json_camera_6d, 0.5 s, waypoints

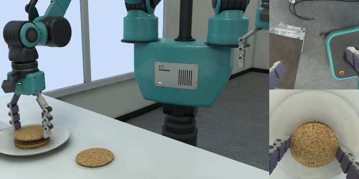R -278 109 812, 0 96 27, -92 -10 37, 91. L 357 -55 811, 0 96 27, -92 -10 37, 116. Camera 363, 0 -96 -27
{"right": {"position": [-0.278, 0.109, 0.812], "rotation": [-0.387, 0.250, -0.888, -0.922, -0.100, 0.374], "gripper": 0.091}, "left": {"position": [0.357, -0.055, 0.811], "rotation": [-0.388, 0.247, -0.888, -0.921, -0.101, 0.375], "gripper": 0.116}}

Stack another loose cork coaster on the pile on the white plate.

{"right": {"position": [-0.278, 0.118, 0.814], "rotation": [-0.386, 0.246, -0.889, -0.922, -0.097, 0.374], "gripper": 0.081}, "left": {"position": [0.357, -0.055, 0.811], "rotation": [-0.388, 0.247, -0.888, -0.922, -0.101, 0.375], "gripper": 0.116}}
